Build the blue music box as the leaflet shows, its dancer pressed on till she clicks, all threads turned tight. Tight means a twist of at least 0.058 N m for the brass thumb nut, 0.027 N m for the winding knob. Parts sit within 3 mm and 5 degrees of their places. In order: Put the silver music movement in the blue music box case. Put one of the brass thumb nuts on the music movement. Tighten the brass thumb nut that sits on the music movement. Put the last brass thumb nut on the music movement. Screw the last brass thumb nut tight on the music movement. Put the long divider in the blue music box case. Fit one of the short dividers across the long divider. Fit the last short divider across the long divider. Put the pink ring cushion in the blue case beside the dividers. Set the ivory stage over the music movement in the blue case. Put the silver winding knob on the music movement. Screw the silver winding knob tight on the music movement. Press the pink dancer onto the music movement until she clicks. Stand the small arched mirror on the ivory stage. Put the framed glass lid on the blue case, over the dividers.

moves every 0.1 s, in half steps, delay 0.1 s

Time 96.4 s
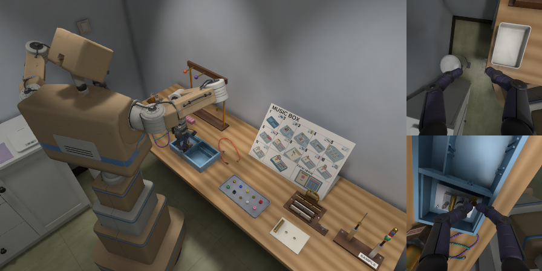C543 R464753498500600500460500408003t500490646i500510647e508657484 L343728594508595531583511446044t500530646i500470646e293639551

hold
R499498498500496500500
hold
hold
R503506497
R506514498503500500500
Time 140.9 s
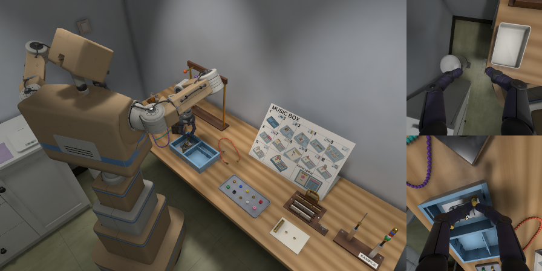C543 R470752519500600500588500547003t500489646i500510646e502650490 L343728594508595531583511446044t500530646i500470646e293639550

hold
R499498498500496500500
hold
R500500497
R499506498
R499512498
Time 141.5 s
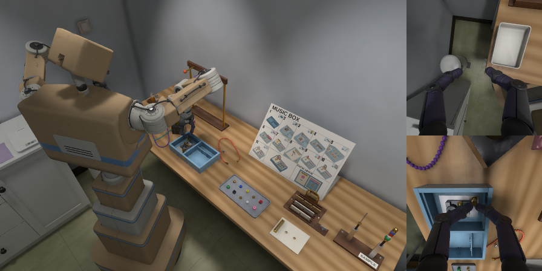C543 R470752519500600500576500565003t500489646i500510646e501649491 L343728594508595531583511446044t500530646i500470646e293639551

R499512498502504499500
R499510498502514499500
R497510497501552502500
R497508497500594503500i500502502
R499508496498614501500i500502503
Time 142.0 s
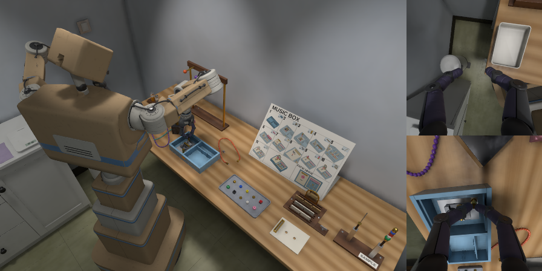C543 R470754520501600501586499551003t500489646i500509645e502651491 L342728594508595531583511446044t500530646i500470646e293639551

R499508496500620500500
R498508494500618500500t500501500
R496508495498620501500i500503503
R496508495500622503500
R496508495501622502500i500503504e503520497
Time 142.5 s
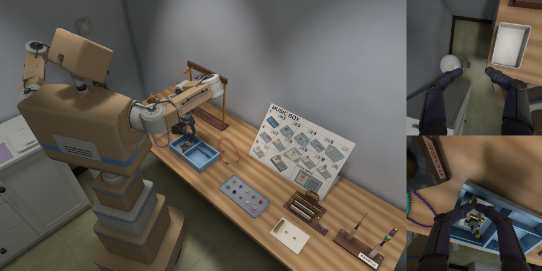C543 R470754520501600500586499450003t500489646i500509645e503656489 L342728594508595531583511446044t500530646i500470646e293639551

R496510495500618500500e500518500
R496510495500620500500e498520501
R495510497501620502500i500504504e500518500
R496510498501620502500
R497510500501618502500i500505504
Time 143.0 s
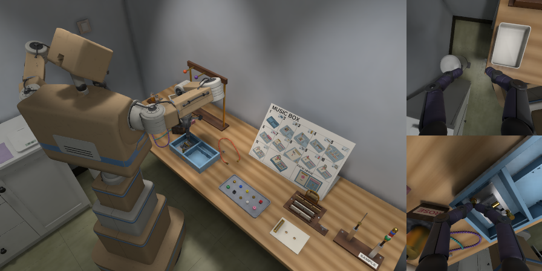C543 R470754519501600500493500400002t500489646i500508646e504659488 L342728594508595531583511446044t500530646i500470646e293639551

R497510500501620502500i500506504
R497510500501620502500
R497510500500618500500i500507504e498502501
R500510500500620500500i500508504e497502503
R500510500500618500500e497510503
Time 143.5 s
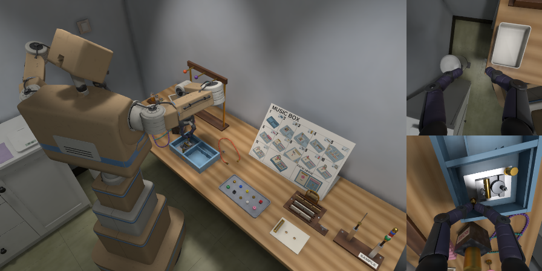C543 R469754519500600499408499460001t500489646i500507646e505661487 L342728594508595531583511446044t500530646i500470646e293639551

R500510497500620500500i500509504e498510501
R500510497500620500500i500510504e498506501
R500510497500622500500e498506501
R500510497500620500500i500511504e498512501
R499510496500620500500i500512504e498506501
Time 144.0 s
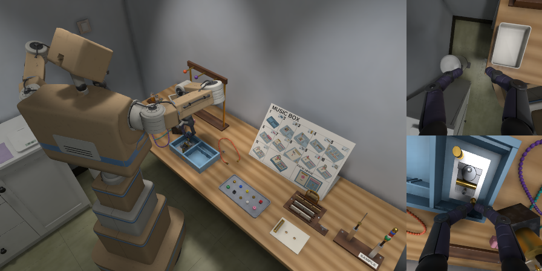C543 R469754520500600500422500563001t500489646i500507646e505661487 L342728594508595531583511446044t500530646i500470646e293639551

R499508496500622500500e497504503
R499508496500622500500t500501501i500512505e497510503
R499504498500614500500i500505501e498512501
R499494498500572500500t500499502i500495498
R499486498500518500500i500492497e497484505
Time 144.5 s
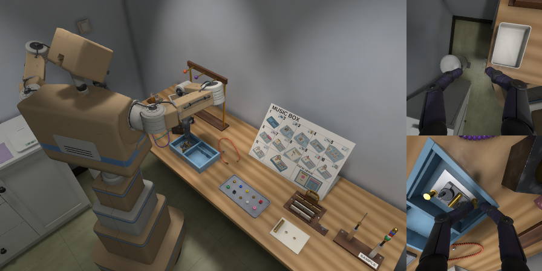C543 R470754519500600500519500598009t500492645i500518650e505662487 L342729594508595531583511446044t500530646i500470646e293639551

R499488498501456502500t500498501e497472505
R499490498501408502500t500499500
R500494497500386500500t500499499
R499496496500382500500
R499496498500382500500e494488505
